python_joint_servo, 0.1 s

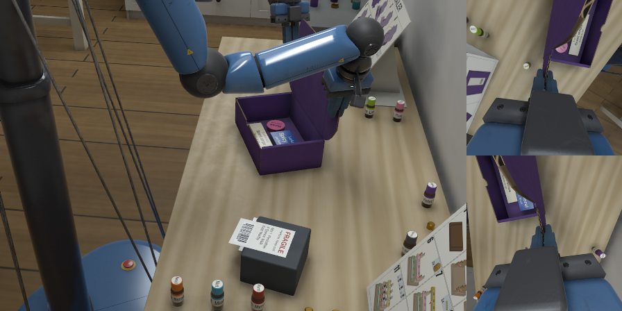R joints 13 16 91 21 -108 -88, 531 -242 190, 5 34 -94, 99 -15 0, 6. L joints -8 26 77 21 -102 -86, 576 71 192, -5 -34 -94, -99 13 0, 6. Torso joints 814. Base. Camera -112 -1176 851, 32 75 -58, 93 -37 2
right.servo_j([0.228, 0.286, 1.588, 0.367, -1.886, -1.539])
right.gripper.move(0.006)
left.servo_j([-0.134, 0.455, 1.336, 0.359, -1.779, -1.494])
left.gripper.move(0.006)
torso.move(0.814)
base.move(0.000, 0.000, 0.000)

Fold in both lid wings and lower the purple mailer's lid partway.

right.servo_j([0.228, 0.279, 1.598, 0.367, -1.883, -1.521])
right.gripper.move(0.000)
left.servo_j([-0.134, 0.448, 1.347, 0.359, -1.777, -1.476])
left.gripper.move(0.001)
